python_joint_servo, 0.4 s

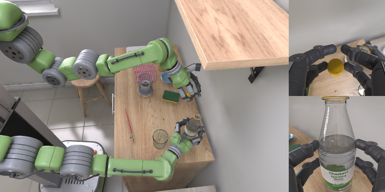R joints -3 40 17 22 105 -59 8, 791 36 120, 58 81 -12, 81 -58 0, 57, tips 18 -36 147, 18 37 147, -18 38 147, -18 -36 147. L joints -5 31 70 16 31 -90 112, 778 116 266, 64 -13 -76, -19 -98 1, 6, tips 18 13 144, 18 -8 142, -18 -23 146, -18 20 146. Torso joints 695. Camera 591 -349 852, -3 60 -80, 100 5 0
right.servo_j([-0.054, 0.702, 0.302, 0.390, 1.835, -1.036, 0.144])
right.gripper.move(0.057)
right.move_thumb(0.018, -0.036, 0.147)
right.move_index(0.018, 0.037, 0.147)
right.move_middle(-0.018, 0.038, 0.147)
right.move_ring(-0.018, -0.036, 0.147)
left.servo_j([-0.092, 0.549, 1.213, 0.271, 0.542, -1.575, 1.947])
left.gripper.move(0.006)
left.move_thumb(0.018, 0.013, 0.144)
left.move_index(0.018, -0.008, 0.142)
left.move_middle(-0.018, -0.023, 0.146)
left.move_ring(-0.018, 0.020, 0.146)
torso.move(0.695)

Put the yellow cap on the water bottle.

right.servo_j([-0.054, 0.697, 0.315, 0.382, 1.835, -1.038, 0.145])
right.gripper.move(0.042)
right.move_thumb(0.018, -0.032, 0.146)
right.move_index(0.018, 0.031, 0.146)
right.move_middle(-0.018, 0.031, 0.146)
right.move_ring(-0.018, -0.029, 0.146)
left.servo_j([-0.297, 0.671, 1.034, 0.285, 0.089, -1.555, 2.481])
left.gripper.move(0.022)
left.move_thumb(0.018, 0.019, 0.147)
left.move_index(0.018, -0.019, 0.146)
left.move_middle(-0.018, -0.018, 0.146)
left.move_ring(-0.018, 0.019, 0.147)
torso.move(0.694)
